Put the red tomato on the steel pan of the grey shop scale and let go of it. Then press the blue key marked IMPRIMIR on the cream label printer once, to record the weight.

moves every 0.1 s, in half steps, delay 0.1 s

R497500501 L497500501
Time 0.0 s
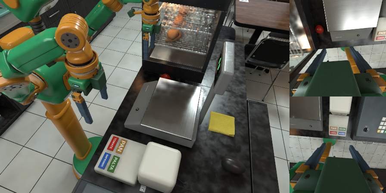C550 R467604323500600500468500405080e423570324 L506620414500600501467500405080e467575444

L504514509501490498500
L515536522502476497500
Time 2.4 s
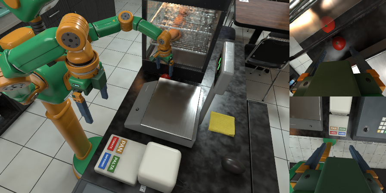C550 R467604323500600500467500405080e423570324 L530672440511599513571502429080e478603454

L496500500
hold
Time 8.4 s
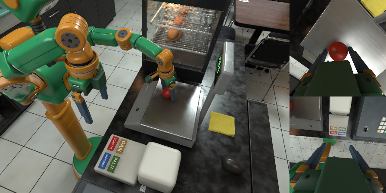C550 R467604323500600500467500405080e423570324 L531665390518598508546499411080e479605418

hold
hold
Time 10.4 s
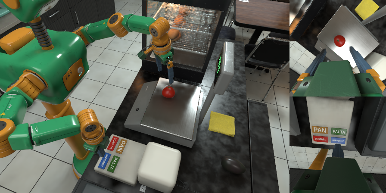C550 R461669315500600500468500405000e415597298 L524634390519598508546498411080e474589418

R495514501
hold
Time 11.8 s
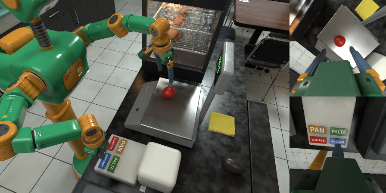C550 R461675315500600500468500405000e415600297 L524634391519598508546498411080e474589418

R499534502e510524499
R496526502e502520497
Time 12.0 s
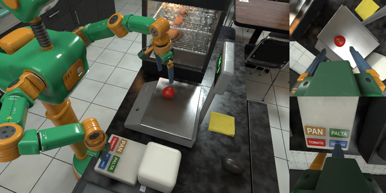C550 R461679315500600500468500405000e417602297 L524634390519598508546498411080e474589418

R496520502501500498500e505520499
hold
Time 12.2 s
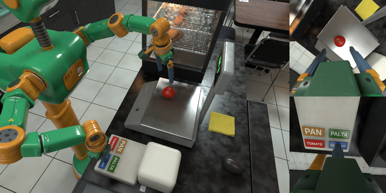C550 R461682315500600500468500405000e417604297 L524634390519598508546498411080e474589418

hold
hold
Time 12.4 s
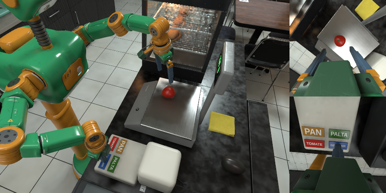C550 R461682315500600500468500405000e417605297 L524634391519598508546498411080e475589418

hold
R498478503
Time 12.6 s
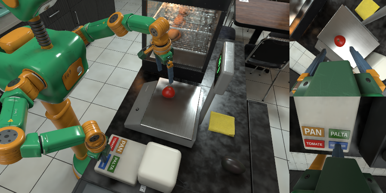C550 R461682315500600500468500405000e417605297 L524634391519598508546498411080e475589418

R498448503500500500540
R497420505
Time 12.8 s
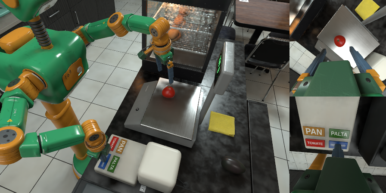C550 R461679315500600500468500405000e416605297 L524634391519598508546499411080e475589418

R492406509500500500540
R489404512500500500540
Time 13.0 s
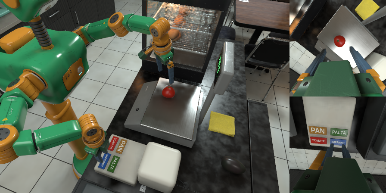C550 R461670315501600500467500405038e415602296 L524634390519598508546499411080e475589418

R489416515501500503534
R491448511
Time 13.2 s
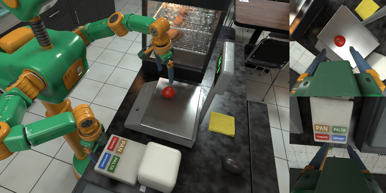C550 R460661317501600500467500405076e413599297 L524634391519598508546498411080e475589418

R496480507 L498502503
R498496503
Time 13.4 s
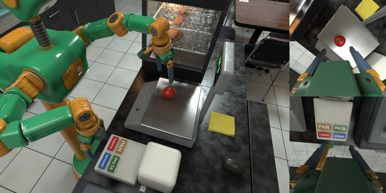C550 R459656317500600500467500405080e413597297 L524634391519598508546498411080e475589418

hold
hold
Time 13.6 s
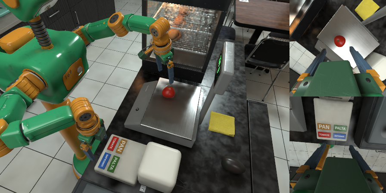C550 R460656317500600500467500405080e413597297 L524634391519598508546499411080e475589418

hold
hold
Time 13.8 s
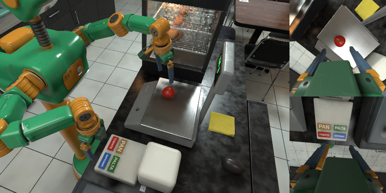C550 R459656317500600500467500405080e413597297 L524634391519598508546499411080e475589418

hold
hold
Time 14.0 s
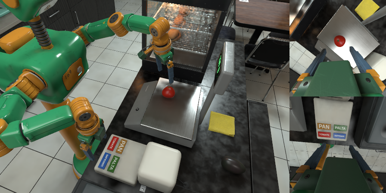C550 R459656318500600500467500405080e413597297 L524634391519598508546498411080e475589418

hold
hold
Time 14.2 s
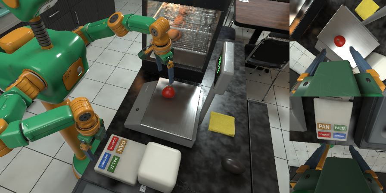C550 R459656317500600500467500405080e413597297 L524634391519598508546498411080e475589418

hold
hold
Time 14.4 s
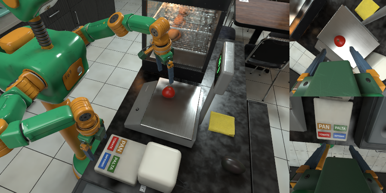C550 R459656317500600500467500405080e413597297 L524634391519598508546498411080e475589418

hold
hold
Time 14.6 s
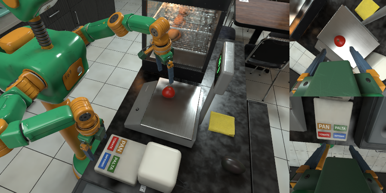C550 R459656318500600500467500405080e413597297 L524634391519598508546498411080e475589418

hold
hold
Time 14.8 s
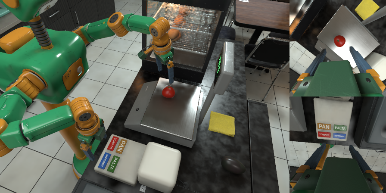C550 R459656317500600500467500405080e413597297 L524634391519598508546498411080e475589418

done
